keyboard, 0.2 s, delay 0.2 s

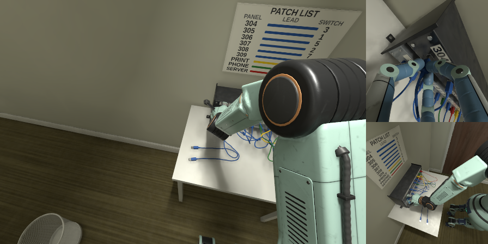R 195 583 534, 25 53 81, 92 -39 -3, 7, tips 0 -13 147, 6 4 144, -11 9 147. Base. Camera 758, 0 78 62, 100 0 0

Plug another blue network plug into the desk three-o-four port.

> x7
